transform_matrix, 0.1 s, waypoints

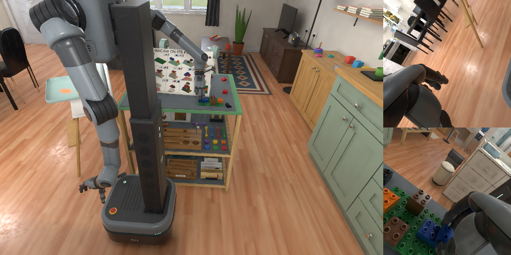R -380 -367 850, -3 0 -100, -3 100 0, 26, tips 17 23 123, 25 66 124, 6 66 124, -14 43 56. L 112 261 615, 19 14 -97, -85 52 -9, 96, tips 17 13 122, 29 -106 123, 6 -107 125, -18 -107 121. Base. Camera -388 906 1520, 4 -81 -59, -100 -7 2
right matrix: -0.999 -0.034 -0.029 -0.380 -0.034 0.999 0.000 -0.367 0.029 0.001 -1.000 0.850; gripper: 0.026; thumb: 0.017 0.023 0.123; index: 0.025 0.066 0.124; middle: 0.006 0.066 0.124; ring: -0.014 0.043 0.056
left matrix: -0.494 -0.848 0.194 0.112 -0.841 0.522 0.143 0.261 -0.223 -0.093 -0.970 0.615; gripper: 0.096; thumb: 0.017 0.013 0.122; index: 0.029 -0.106 0.123; middle: 0.006 -0.107 0.125; ring: -0.018 -0.107 0.121
base: 0.000 0.000 0.000

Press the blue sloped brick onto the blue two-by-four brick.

right matrix: -0.999 -0.036 -0.029 -0.381 -0.036 0.999 0.002 -0.367 0.029 0.003 -1.000 0.848; gripper: 0.028; index: 0.025 0.067 0.124; middle: 0.006 0.067 0.124; ring: -0.013 0.043 0.056
left matrix: -0.497 -0.845 0.200 0.112 -0.839 0.526 0.141 0.260 -0.224 -0.097 -0.970 0.614
base: 0.001 0.000 0.000
